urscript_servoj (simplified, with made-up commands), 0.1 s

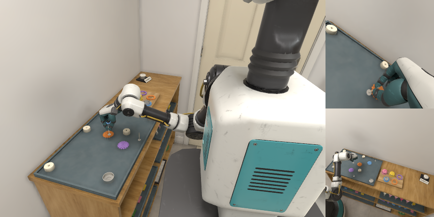R joints 3 32 120 18 -78 25, 461 -361 111, 8 -1 -100, 98 -18 8, 0, tips 15 38 124, 16 53 126, 6 44 72, -10 41 65, -21 39 58. Torso joints 358. Base. Camera 139 305 650, 9 -85 -52, -99 -13 4
servoj([0.0561, 0.5625, 2.0864, 0.3163, -1.3670, 0.4338])
rq_move(255)
set_thumb([0.015, 0.038, 0.124])
set_index([0.016, 0.053, 0.126])
set_middle([0.006, 0.044, 0.072])
set_ring([-0.010, 0.041, 0.065])
set_little([-0.021, 0.039, 0.058])
set_torso([0.358])
set_base([0.000, 0.000, 0.0000])

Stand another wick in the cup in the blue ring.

servoj([0.0284, 0.7166, 2.0149, 0.3392, -1.2985, 0.6179])
set_thumb([0.015, 0.040, 0.124])
set_index([0.016, 0.052, 0.125])
set_ring([-0.010, 0.040, 0.065])
set_little([-0.021, 0.039, 0.059])
set_base([0.000, 0.000, 0.0001])
